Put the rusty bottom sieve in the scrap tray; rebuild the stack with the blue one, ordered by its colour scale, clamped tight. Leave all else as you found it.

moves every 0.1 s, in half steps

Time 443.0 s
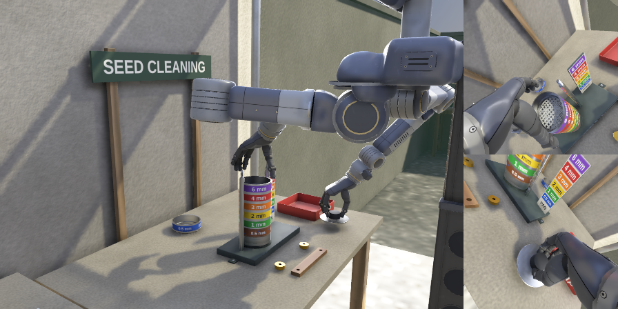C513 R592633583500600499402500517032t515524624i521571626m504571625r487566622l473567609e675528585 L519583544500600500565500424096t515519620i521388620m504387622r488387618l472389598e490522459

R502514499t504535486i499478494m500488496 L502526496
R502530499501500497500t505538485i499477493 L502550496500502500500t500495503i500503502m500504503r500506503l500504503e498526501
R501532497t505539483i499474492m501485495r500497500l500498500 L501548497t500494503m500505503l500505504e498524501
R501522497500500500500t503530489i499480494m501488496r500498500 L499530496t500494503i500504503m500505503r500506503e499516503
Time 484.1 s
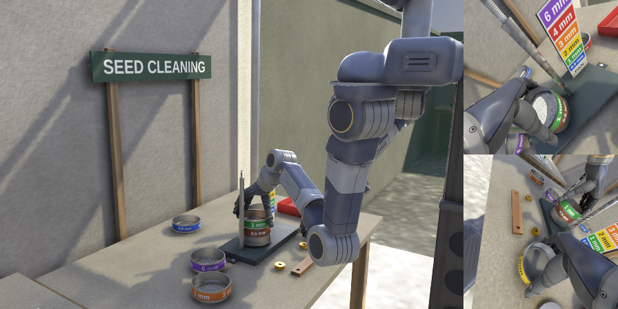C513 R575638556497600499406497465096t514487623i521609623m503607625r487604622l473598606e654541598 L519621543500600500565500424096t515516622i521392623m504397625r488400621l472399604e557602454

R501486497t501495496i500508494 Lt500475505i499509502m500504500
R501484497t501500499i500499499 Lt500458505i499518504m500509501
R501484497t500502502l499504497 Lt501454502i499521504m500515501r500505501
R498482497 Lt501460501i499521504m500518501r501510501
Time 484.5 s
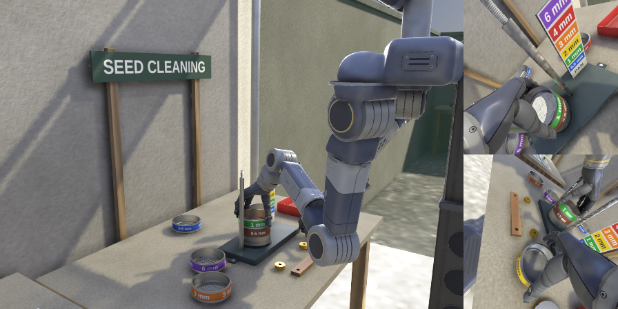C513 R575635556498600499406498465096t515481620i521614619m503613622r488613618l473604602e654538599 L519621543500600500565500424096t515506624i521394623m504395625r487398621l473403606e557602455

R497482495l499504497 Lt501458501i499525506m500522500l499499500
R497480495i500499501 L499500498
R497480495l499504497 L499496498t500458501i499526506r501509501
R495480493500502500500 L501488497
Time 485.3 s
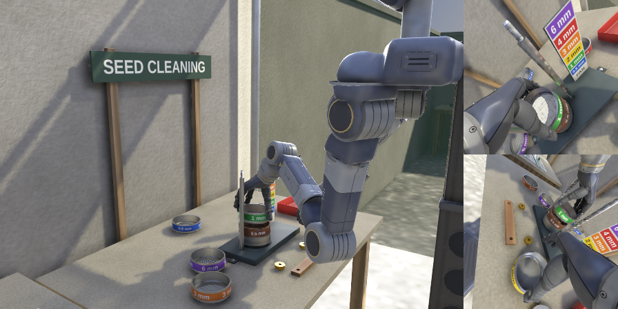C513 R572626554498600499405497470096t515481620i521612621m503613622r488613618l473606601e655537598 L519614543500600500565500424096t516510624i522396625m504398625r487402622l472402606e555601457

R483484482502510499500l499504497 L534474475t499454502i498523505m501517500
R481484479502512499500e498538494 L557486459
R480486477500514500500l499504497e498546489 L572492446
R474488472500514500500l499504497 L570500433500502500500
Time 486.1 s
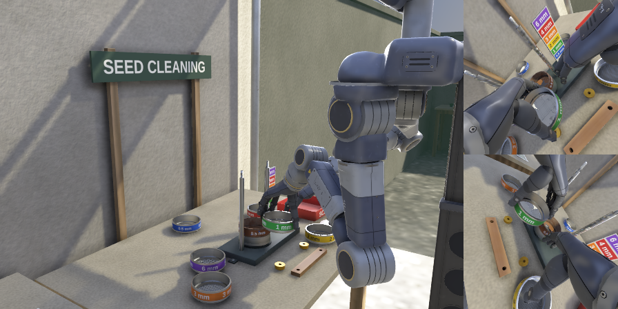C513 R559621541499600500400499495096t515481620i521612621m503613622r488613618l472608600e649567590 L535614518500600500559500419096t515510624i522394624m504398626r487402622l472402606e570602432

R431480438502536499500 L442532421500516500500
R426482444500538500500 L440532422500516500500
R420484457500536500500 L440532422498516501500
R418492486502530499500 L448540431499514503500e529488485
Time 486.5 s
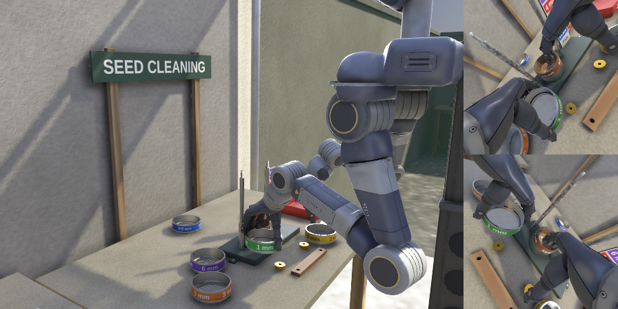C513 R542617530499600500403499523096t515481620i521612621m503613622r488613618l472609599e627592569 L522621501500600500549500413096t515510624i522394624m504398626r487402622l472402606e580598424

R418502517501524497500 L459550443501512502500
R419506541500514500500 L474550465500510500500
R423504550 L487544485
R437500546e454476539 L497526495t500454502i497525505m502517500
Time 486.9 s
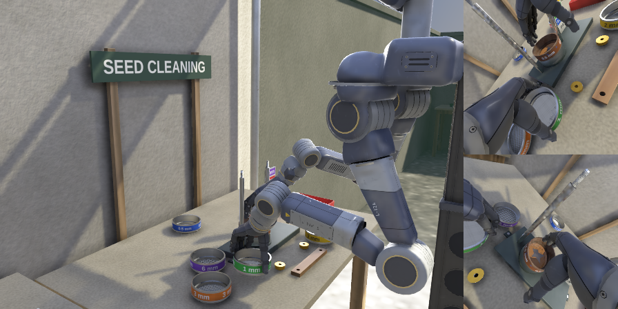C513 R525618537501600500406501534096t515481620i521612621m503613622r488613618l472609599e614595562 L515632493500600500543500410096t515510624i522394624m504398626r487402622l472402606e584597423

R453500534
R474498518
L504498499
R500498500
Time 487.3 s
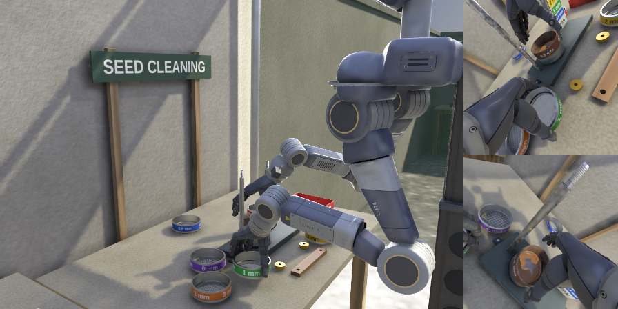C513 R518618541500600500406500534096t515481620i521612621m503613622r488613618l472609599e609592566 L515633493500600500543500410096t515510624i521394624m504398626r487402622l472402606e584597422

hold
hold
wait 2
L501498502
hold
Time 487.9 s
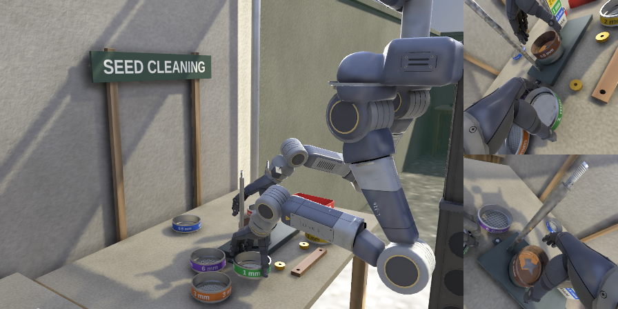C513 R518618541500600500406500534096t515481620i521612621m503613622r488613618l472609599e609592566 L515633493500600500543500410096t515510624i521394624m504398626r487402622l472402606e584597422

hold
R502526499 L503516501
R503550498t500505502i500496502m501496502r500495502l500492505 L503532501
R503548498t500507503i500495503m501495503r500495503 L503532498503500501500
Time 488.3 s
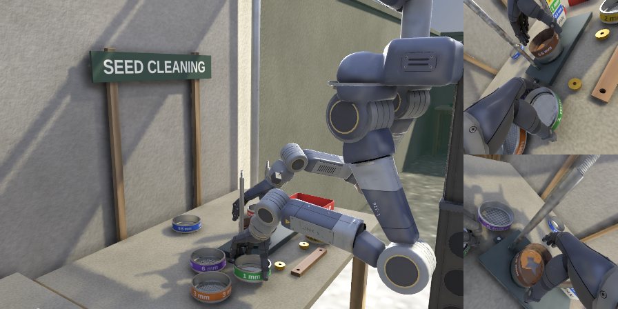C513 R518624541500600500406500534096t515482620i521611621m504612622r488612619l472608600e612594564 L515637493500600500543500410096t515510624i521394624m504398626r487402622l472402606e584597422

R502530499i500495503m500495503r500495503 L503522498t500466503i497518504m501513500r502506501
R502514499t500504502i500495503m500495502r500496501l500495502 Lt500489503i499506502m500504501r501502500
Rt500504502i500499500m500494501r500494500l500495502 L500500500t500501500i500499500m500499500r500499500l500499500
Rt501500500m500495500r500495500l500495502 Lt500502499i501498499m500498500r500498500l500498499
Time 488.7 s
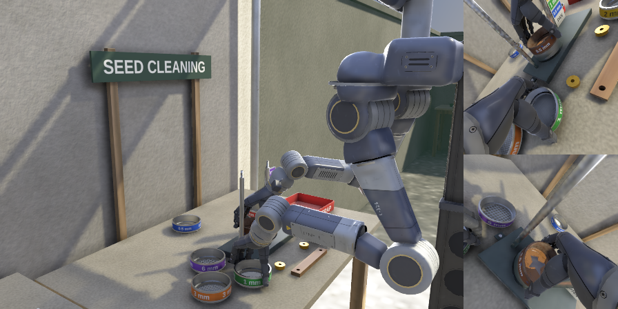C513 R518627541500600500406500534096t514486622i521608623m504605625r488605621l473595607e613595563 L515639493500600501543501410096t515514622i521392623m504397626r487401622l472401605e585596421

Rm500495500r500494500l500494502 L502498499t500501499i500498499m500497500r500496500l500497499
Rt500502501m500501500r500498500l499504498 L502494499t500501499i500496498m500496499r500495500l500496498
Rt500510503i500496501m500499500l499511495 L502488499t500503497i500492495m500491496r500487496l501493496
Rt499512503 L502474499t500504496i500492494l501494496
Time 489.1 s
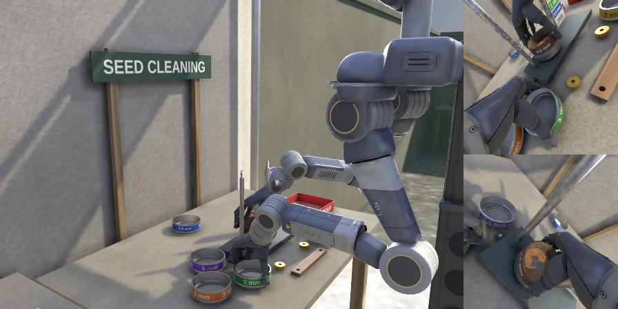C513 R518628541500600500406500534096t515487623i521607623m504604625r488600621l473592608e613595563 L515638493500600501543501410096t515518620i521391623m504392624r487394621l472397603e585596421

Rt500508502m500498500 L502460499500500500500t500504497i500496496l500495496
Rm500496501 L500450500t500500501i500501499l499496497
Ri499496502 L500446500498500501500l499493495
Rt501506502m500495501 L499454498r501500500
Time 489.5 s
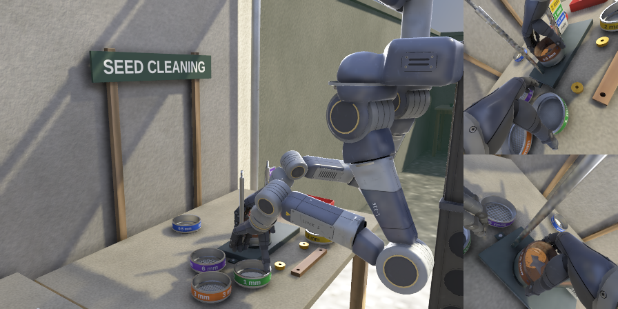C513 R518628541500600500406500534096t515490623i521607623m504604625r488601621l473597606e613595563 L515628493500600501543501410096t515519620i521387620m504387622r487387618l473394601e583597423

Rt501511503i499492503m500492500r500497500l499501500 L499466498t500499499l499496497
R503498501t501513503i499490503 L501482497499500498500l499497498
R503494501t500515503l499500500
R502486499
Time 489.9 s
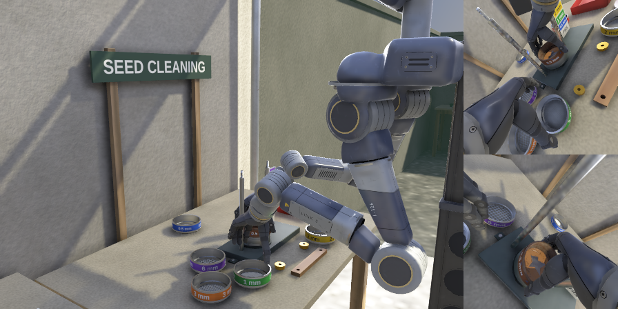C513 R518627541500600500406500534096t516489623i521606624m504602625r488599621l472598606e613595563 L515624493500600500543500410096t515518619i521388620m504387622r488387618l472391599e582598425

R502474499t499517504i500491503r500497501l500501500 Ll500500499
R502464499e482488517
R505460497t499519504i500489503m501492500
R520466486t499522505i499487504r500498500l500499500 Ll500499500
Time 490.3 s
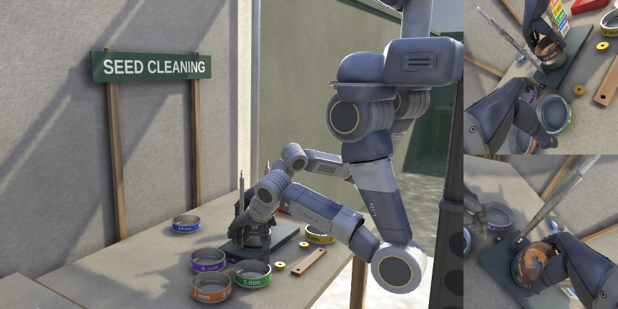C513 R518621541500600500406500534096t515487623i522607624m504602625r488598622l472597606e611593565 L515624493500600500543500410096t515518619i521388620m504387622r488387618l472390598e582598425

R541478472t499524505 Ll500500501
R566488455e541520467 Ll500500501
R582494449t500527505i499485504e556520465
R585496469e564506491
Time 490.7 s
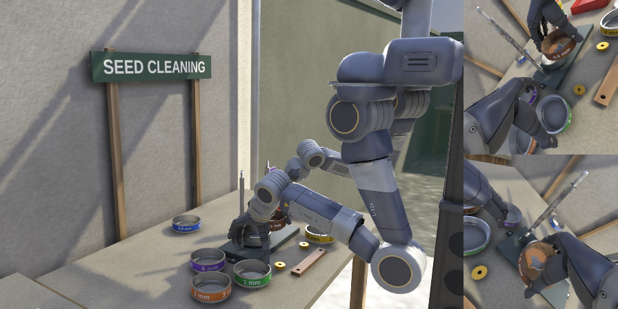C513 R531617533499600500406499534096t515487623i522607624m504602625r487599621l473594607e619597560 L515624493500600500543500410096t515518619i521388620m504387622r488387618l472390599e582598425

R581498495e564486529
R570502535502498499500t500526504i499485504m500490501r501496501l499504498
R553506575501494497500t500527504m500489501
R542510597499486498500t500528504i498484504
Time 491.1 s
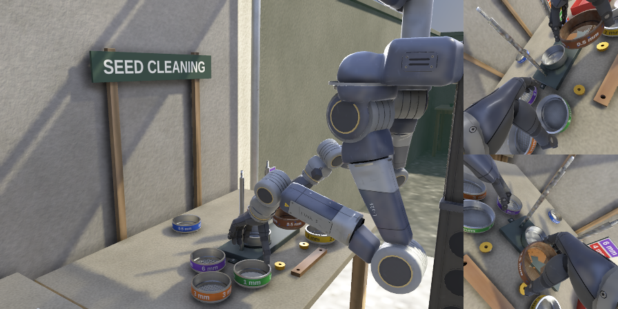C513 R544617536499600501405499533096t515490624i522606624m504602625r488599622l473594607e634590571 L515624493500600500543500410096t515518619i521388620m504387622r488387618l472391599e582598425

R540508601499478498500
R539506599499474498500t500530504i498482504m501488500
R537506601500474500500t500531504
R535506602500474500500t500533504i499482505m501487501
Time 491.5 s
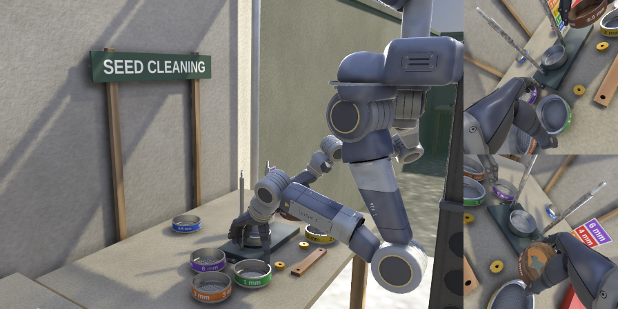C513 R552619558500600500401500517096t515490624i521605624m504602625r488598622l473594607e653569586 L515624493500600500543500410096t515518619i521388620m504387622r488387618l472391599e582598425

R534506600500474500500
R530504593500476500500t500535503i499481504
R530504586500478500500t500536503i499479505m501486500
R529504582500480500500t500537503r500495501e500416522
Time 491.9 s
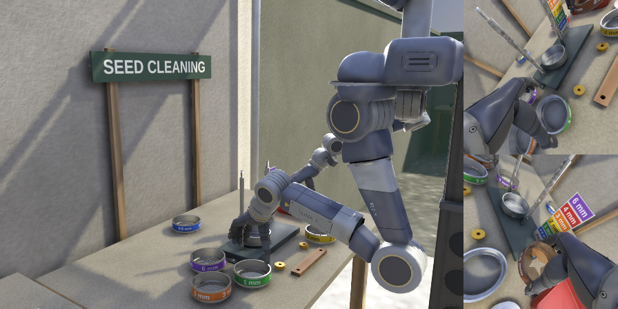C513 R559621580500600500400500498096t515491624i521606624m504602626r488599622l473594607e658543595 L515624493500600500543500410096t515518619i521388620m504387622r488387618l472391599e582598425

R527504583501480502500t500538503i498478505m501485500e507464503
R525502580501480502500e524524481
R529502585500476500500t500541503i498476505r501496500e520552477
R532504590498474501500t500543503i498475505m501485500e506548484
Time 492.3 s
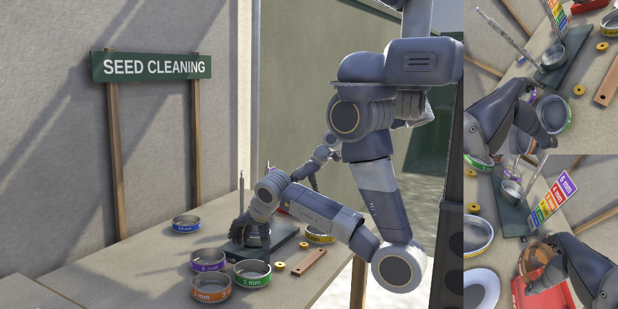C513 R565622598500600501401500483096t515490624i522606624m504601626r487598622l473594607e662544593 L515624493500600500543500410096t515518619i521388620m504387622r488387618l472391599e582598425

R531504592498476501500e488536496
R529506585500478500500t500545502m501484500r501495500e477524506
R525506568503486501500t500546502i498475505e478510510
R517504549503494501500
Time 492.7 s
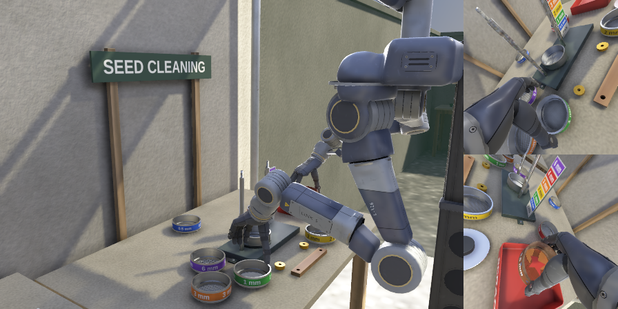C513 R572624620499600499406499466096t515490624i521605624m504602626r487598622l473595607e658550593 L515624493500600500543500410096t515518619i521388620m504387622r488387618l472391599e582598425

R511502527t500547502r501494501
hold
R502498499
hold
hold
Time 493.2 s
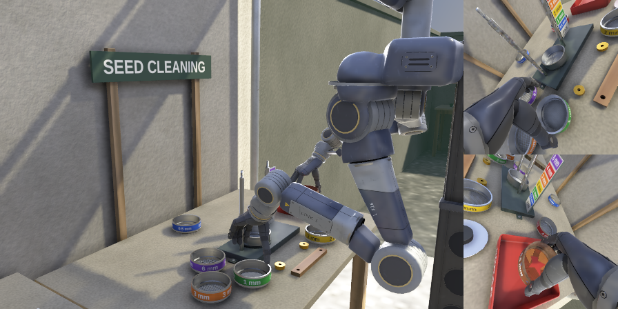C513 R574625623499600500406499466096t515490624i522606624m504602626r487598622l473595607e657551594 L515624493500600500543500410096t515518619i521388620m504387622r488387618l472391599e582598425

hold
hold
L498500497
R499496496
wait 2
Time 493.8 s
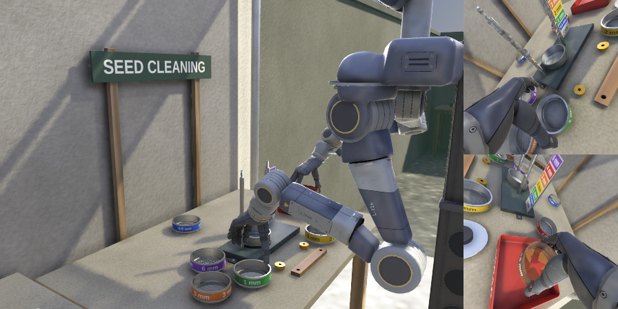C513 R573624623499600500406499466096t515490624i522606624m504602626r487598622l473595607e657550594 L515624493500600500543500410096t515518619i521388620m504387622r488387618l472391599e582598425

R501520497 L502524496
R501544497 L503550498
R501554497498500501500 L503562498
R501548497 L502560496t500498502i500502502m500504503r500504502l500507505
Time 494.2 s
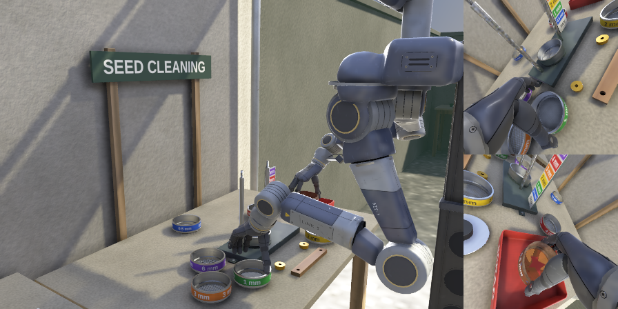C513 R573632623499600500406499466096t515490624i522606624m504602626r487598622l472595607e655556593 L515633493500600500543500410096t515518619i521388620m504387622r488387618l472391599e584597423

R499536496e487518499 L502546496t500497502i500503502m500505503r500505503l500508505
R499524496t500535503i498480504m501488500r501496500l500502499 L501530497t500496503i500504503m500506503r500505503
Rt500511502i499494502m500496500r500499500l500501500 L501514497t500495502i500506503m500506501r500505502l500504502
Rt500499500i500501500m500501500r500501500 Lt500496502i500506503m500506501r500505501l500505502
